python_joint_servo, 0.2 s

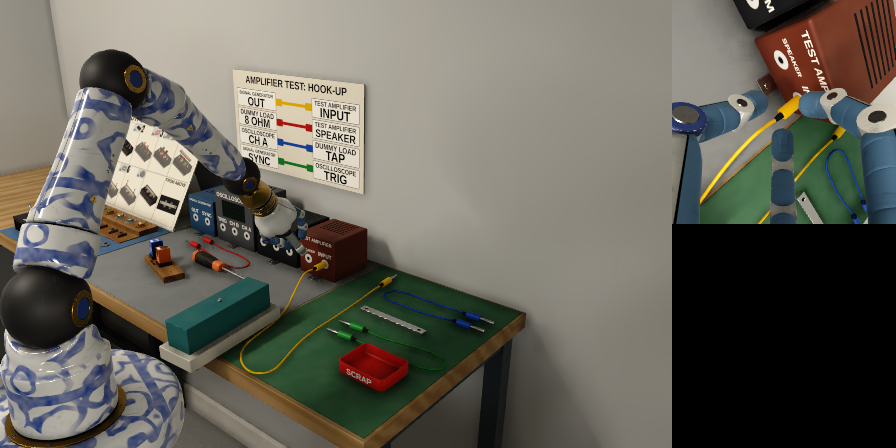R joints -46 34 -19 104 36 5 37, 603 302 103, 60 24 -76, 68 -66 32, 27, tips 0 -22 146, 18 11 146, -19 10 146. Torso joints 532. Base. Camera -19 -836 631, 50 79 -35, 84 -54 -1
arm.servo_j([-0.803, 0.592, -0.329, 1.813, 0.629, 0.085, 0.644])
arm.gripper.move(0.027)
arm.move_thumb(0.000, -0.022, 0.146)
arm.move_index(0.018, 0.011, 0.146)
arm.move_middle(-0.019, 0.010, 0.146)
torso.move(0.532)
base.move(0.000, 0.000, 0.000)

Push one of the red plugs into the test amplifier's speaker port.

arm.servo_j([-0.728, 0.584, -0.193, 1.760, 0.588, 0.160, 0.530])
arm.gripper.move(0.029)
arm.move_index(0.020, 0.011, 0.146)
arm.move_middle(-0.020, 0.011, 0.147)
